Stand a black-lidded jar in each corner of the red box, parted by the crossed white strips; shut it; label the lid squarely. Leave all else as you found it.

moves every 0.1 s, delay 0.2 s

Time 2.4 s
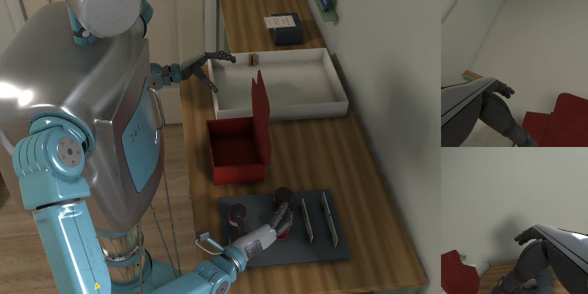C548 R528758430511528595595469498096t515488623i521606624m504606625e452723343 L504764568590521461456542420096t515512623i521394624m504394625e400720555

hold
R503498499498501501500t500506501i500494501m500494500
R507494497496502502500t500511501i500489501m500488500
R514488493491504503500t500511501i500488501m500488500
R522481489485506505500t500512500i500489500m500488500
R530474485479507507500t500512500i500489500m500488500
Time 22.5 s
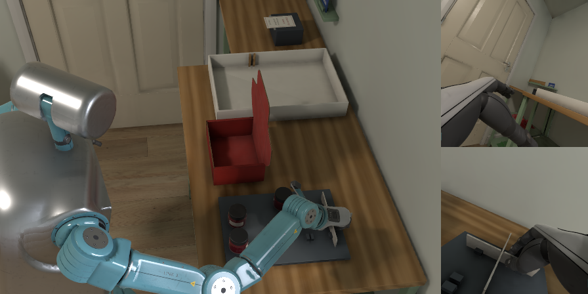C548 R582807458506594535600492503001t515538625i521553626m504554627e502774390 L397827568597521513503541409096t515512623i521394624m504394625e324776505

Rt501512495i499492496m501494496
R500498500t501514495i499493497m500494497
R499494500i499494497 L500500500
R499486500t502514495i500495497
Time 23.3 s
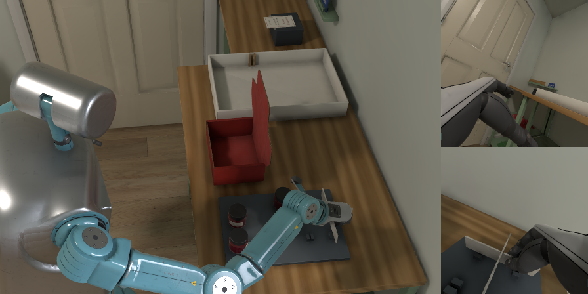C548 R580798457506594535600492503000t515537625i521550625m504552625e503770388 L397827568597521513503541409096t515512623i521394624m504394625e324776505

R467469486
R458472486
R453474488500499500500
R450477493499498500500
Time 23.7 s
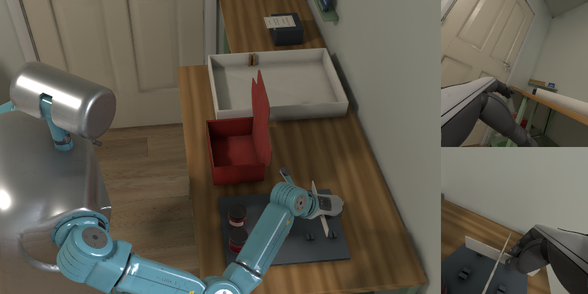C548 R568785452506594535600492503000t515537625i521550625m504552625e503770378 L397827568597521512503541409096t515512623i521394624m504394625e324776505

R448480499e498499486
R447483506500498501500
R447486512
R449490519
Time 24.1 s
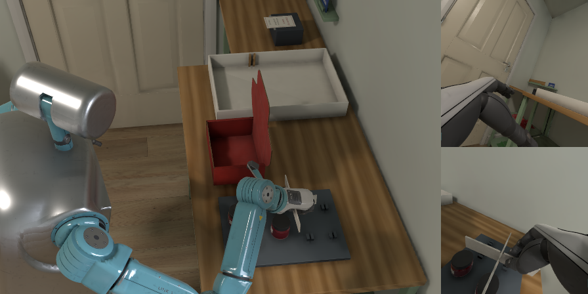C548 R544776451506594535599492506000t515537625i521550625m504552625e501771371 L397827568597521512503541409096t515512623i521394624m504394625e324776505

R451494526500499501500
R455498533500498501500
R458501538
R463504543e502500545
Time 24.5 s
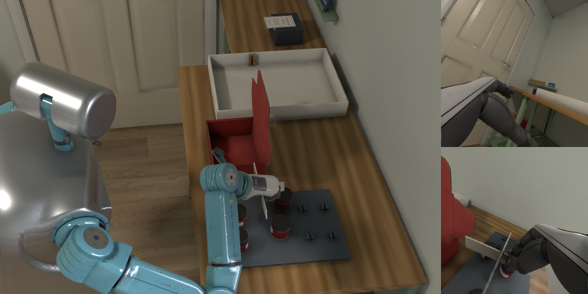C548 R527774460505594535599492507000t515537625i521550625m504552625e502772381 L397827568597521513503541409096t515512623i521394624m504394625e324776505

R468505546499498501500i499496497m501496498
R475508549
R481509551500498500500e499489541
R487511554e503476535
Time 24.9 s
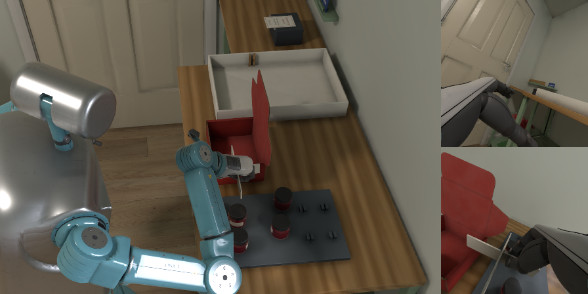C548 R512777481503594534599493509000t515539624i521552625m505552625e502772400 L397827568597521513503541409096t515512623i521394624m504394625e324776505

R494511554501499500500i500492497e503470533
R500512554e496478535
R506511553501499500500e490488537
R509510548e489490534
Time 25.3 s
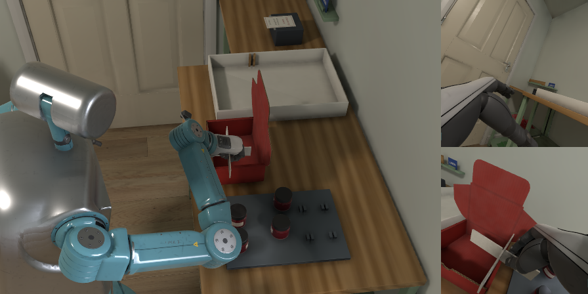C548 R509781503503594534599493510000t516539624i522553625m505552625e501763415 L397827568597521513503541409096t515512623i521394624m504394625e324776505

R511509541501499500500e492484527
R510506529501499500500e495483518
R508503518e497488511
R505502509
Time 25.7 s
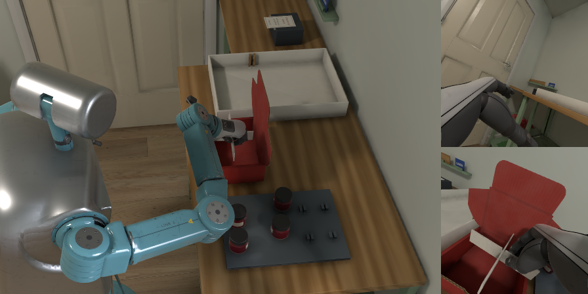C548 R513784518503594534599493511000t516539624i522553625m505552626e497757427 L397827568597521513503541409096t515512623i521394624m504394625e324776505

hold
R500500500
hold
hold
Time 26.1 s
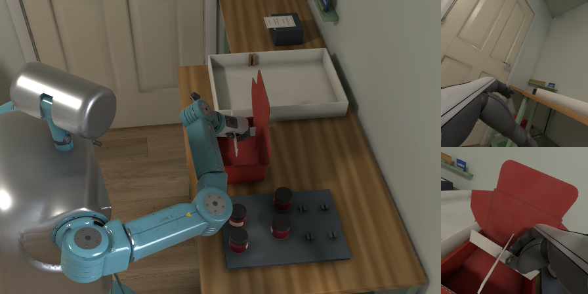C548 R514785520503594535599493511000t516539624i522553625m505552626e497756429 L397827568597521513503541409096t515512623i521394624m504394625e324776505

hold
R501504500500499500500
R502509500499497500500e503498496
R502517499499496500500e505496494
R503523499500496500500e505497493
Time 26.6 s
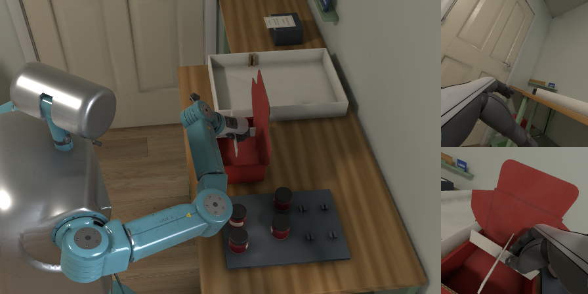C548 R514786520502594535599493513000t516539624i522553625m505552626e497756428 L397827568597521513503541409096t515512623i521394624m504394625e324776505

R503529500e503501494
R503531500500499500500e500507497
R502531499e497512498
R501529500e496514499
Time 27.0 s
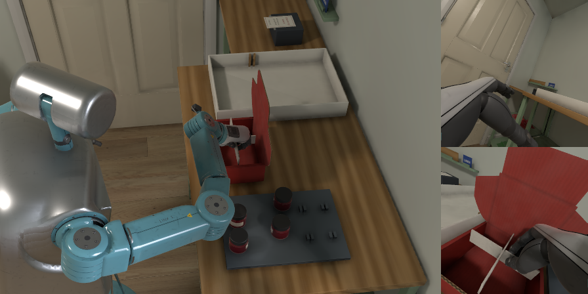C548 R515797520501594534598493517000t516539624i522553625m505552626e499756426 L397827568597521512503541409096t515512623i521394624m504394625e324776505

R500524500
R500519500
R500511500
R500506500
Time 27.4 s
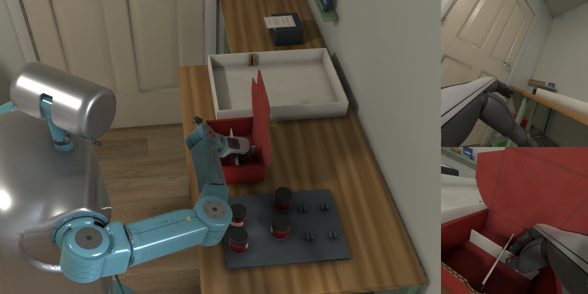C548 R515808520501594534598493517000t516539624i522553625m505552626e497761426 L397827568597521513503541409096t515512623i521394624m504394625e324776505

R500503500
hold
hold
hold
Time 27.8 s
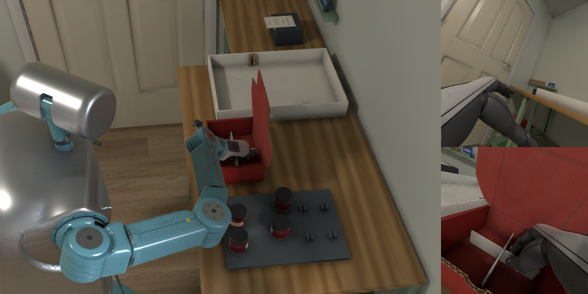C548 R515809520501594534598493517000t516539624i522553625m505552625e497762426 L397827568597521513503541409096t515512623i521394624m504394625e324776505

Rt501509497i499494498m500497499
R500499500t500503499i500498499m500499499
Rt500499500i500501500m500501500
Rt500499500i500501500m500501500
Rt500498500i500502500m500502500
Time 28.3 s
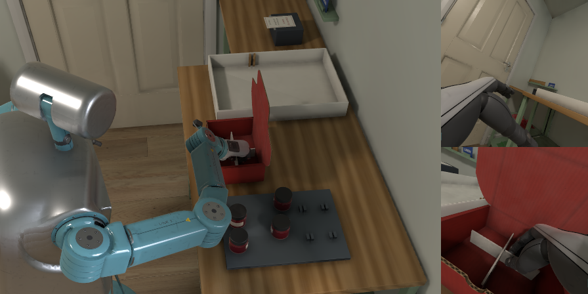C548 R515809520501594534598493517000t516538624i522554626m505553626e497762426 L397827568597521513503541409096t515512623i521394624m504394625e324776505

Rt500498500i500502500m500503500
Rt500494500i500506500m500507500
Rt500489500i500511500m500512500
R500498500t499485500i499515500m500513500
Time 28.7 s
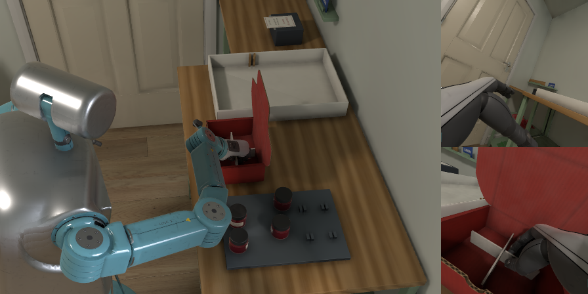C548 R515809520501594534598493517010t516534624i522559626m505559626e497762426 L397827568597521513503541409096t515512623i521394624m504394625e324776505

R500494500t499483500i499517500m500514500
R500484500t500485500i499516500m500515500
R500474500t500491500i500510500m500511500
R500465497499498499500e507480497
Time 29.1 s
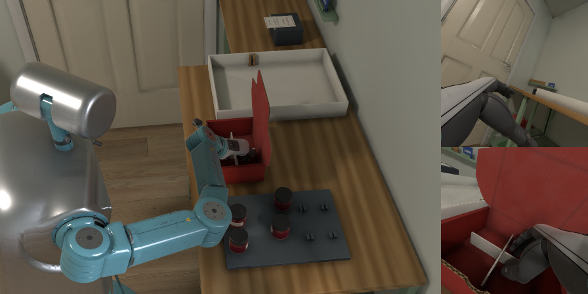C548 R515806520501594534598493517044t515517624i521577626m505575626e497761426 L397827568597521513503541409096t515512623i521394624m504394625e324776505

R500461493498496498500e510477493
R498465484496491496500t500499500e514479483
R497472474494486494500e516483473
R496480464492481491500e518484462
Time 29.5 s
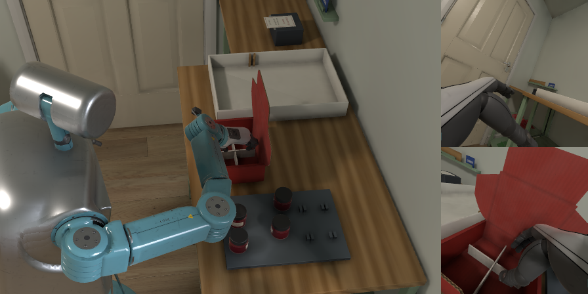C548 R515792516502595532597490523054t515513624i521581626m505581626e501753422 L397827568597521512503541409096t515512623i521394624m504394625e324776505

R496487458491478490500e517486455
R496494454489476489500e515487450
R496497453489475488500e511487448
R496501452489474488500e507489447
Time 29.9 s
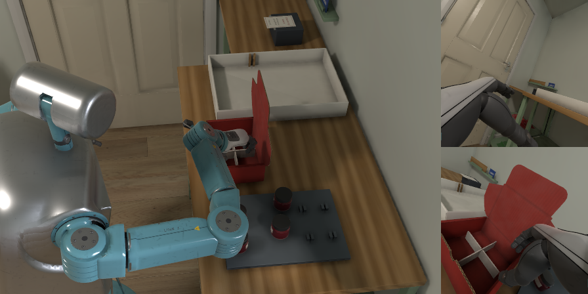C548 R514785497509597520580481556054t515512624i521581626m505581626e508747405 L397827568597521512503541409096t515512623i521394624m504394625e324776505

R498504452489475489500e503490446
R500508452489475489500e498491447
R501509454489475489500e495491446
R502510458490478490500e492492453
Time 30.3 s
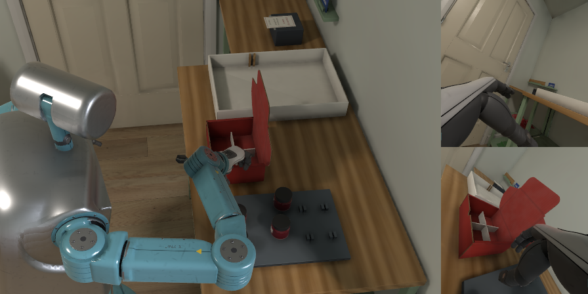C548 R514787479519597512555479581054t515512624i521581626m505581626e510743383 L397827568597521512503541409096t515512623i521394624m504394625e324776505

R503509464492481492500
R502507474494486494500
R501505484496491496500
R501502493498496498500
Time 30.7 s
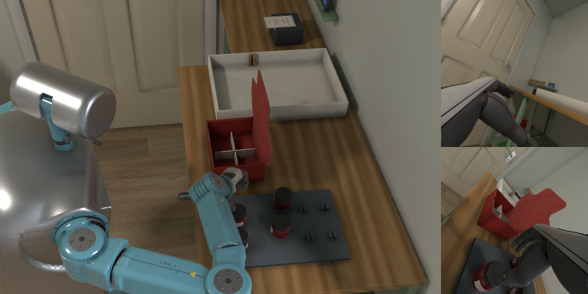C548 R515790463530595508527484595054t515512624i521581626m505581626e507740366 L397827568597521512503542409096t515512623i521394624m504394625e324776505

R501500498
hold
hold
R500504500t500496500i500504500m500505500
R500508500
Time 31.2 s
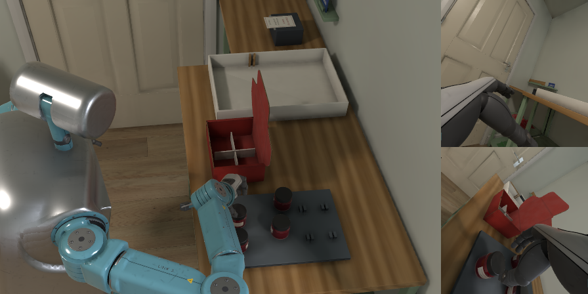C548 R515791462531595507525485596054t515512624i521581626m505581626e506740364 L397827568597521513503541409096t515512623i521394624m504394625e324776505

R501513499
R500517499
R500519500
R500518500
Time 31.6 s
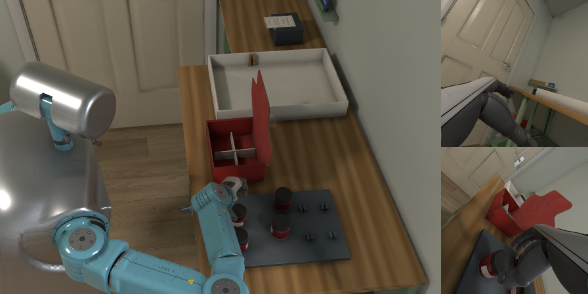C548 R515795462530595507525485596062t515509624i521585626m504586626e506743364 L397827568597521513503541409096t515512623i521394624m504394625e324776505

R500514500
R500509500
R500504500
hold
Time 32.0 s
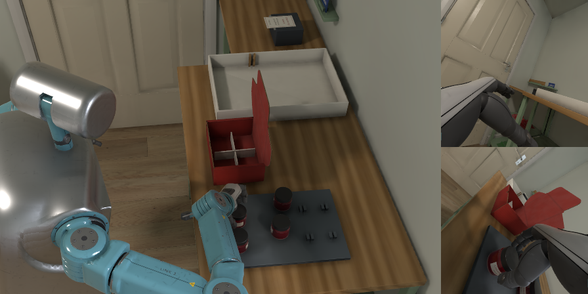C548 R515801462531595507525485596062t515508624i521585626m504586626e506747364 L397827568597521513503541409096t515512623i521394624m504394625e324776505

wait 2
Rt500506500i500496500m500495500
hold
Ri500496500m500495500
Rt500504500i500496500m500495500
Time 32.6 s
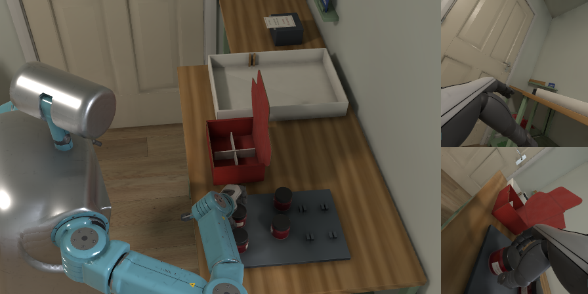C548 R515802462530595507525485596057t515511624i521583626m505583626e506747364 L397827568597521513503541409096t515512623i521394624m504394625e324776505

Rt500504500i500495500m500495500
Rt500504500i500495500m500494500
Rt500502500i500498500m500499500
Rt501509499i500495499m500498499
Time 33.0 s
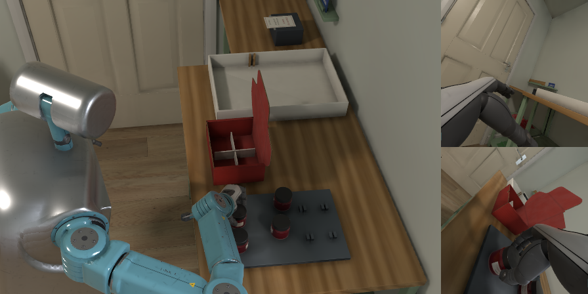C548 R515802462530595507525485596049t515515624i521579626m505578626e506747364 L397827568597521513503541409096t515512623i521394624m504394625e324776505

Rt501515497i499492498m500496498
Rt501516497i499491498
R500499500t501517497i499489498m500493498
R500498500t501516498m500493499
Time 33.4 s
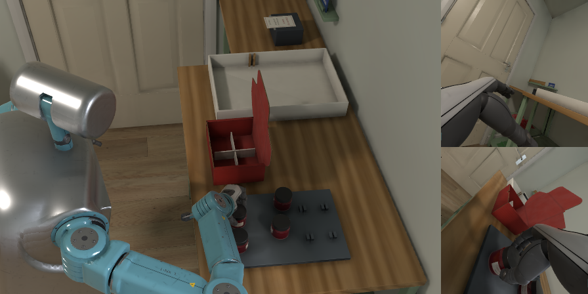C548 R515802462530595507525485596046t515516624i521578625m504577625e506747364 L397827568597521513503541409096t515512623i521394624m504394625e324776505

R500493502i500489499
R500486504m500494499
R500478510499498500500e505483509
R500472519499497500500e507479517
